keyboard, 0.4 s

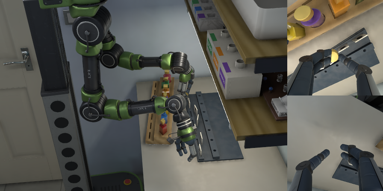R 116 1168 1177, 1 100 0, -51 0 86, 27, tips 0 -23 146, 12 22 147, -12 21 146. L 155 1190 1647, -1 100 0, 60 1 80, 14, tips 0 16 144, 12 -16 146, -12 -16 146. Base. Camera 2108, -3 59 81, 100 5 0

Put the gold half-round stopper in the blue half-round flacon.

R> x1 L> a28 r12 s33 e16 j1 x14
